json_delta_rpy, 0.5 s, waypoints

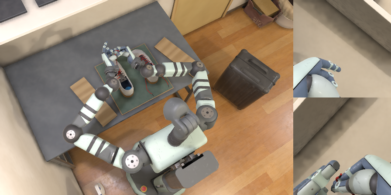R 599 21 1122, 48 86 14, 87 -49 0, 0, tips 12 35 106, 14 42 105, 5 37 56, -8 35 49. L 596 14 1157, 49 -87 -1, -87 -49 0, 60, tips 13 10 103, 13 -89 103, 6 -36 62, -8 -34 55. Base. Camera -30 280 2260, 27 -23 -94, -51 -86 6

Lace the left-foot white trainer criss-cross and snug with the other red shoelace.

{"right": {"position": {"x": 18.4, "y": -28.7, "z": -10.8}, "rotation": {"roll": -6.2, "pitch": 0.4, "yaw": 1.6}, "thumb": {"thumb_x": 1.9, "thumb_y": 11.1, "thumb_z": -3.0}, "index": {"index_x": 1.1, "index_y": -7.9, "index_z": -2.9}, "middle": {"middle_x": 0.0, "middle_y": -0.3, "middle_z": -0.3}, "ring": {"ring_x": 0.0, "ring_y": -0.7, "ring_z": 0.6}}, "left": {"position": {"x": -13.7, "y": 31.3, "z": -8.1}, "rotation": {"roll": 3.3, "pitch": -1.8, "yaw": -2.4}, "grip": 0.45, "thumb": {"thumb_x": -0.9, "thumb_y": -17.0, "thumb_z": 1.2}, "index": {"index_x": -1.0, "index_y": 18.5, "index_z": 1.6}, "middle": {"middle_x": 0.0, "middle_y": -0.1, "middle_z": -0.4}, "ring": {"ring_x": 0.0, "ring_y": 0.5, "ring_z": -0.1}}, "base": {"forward": -0.1, "left": 0.3, "turn_left": 0.0}}
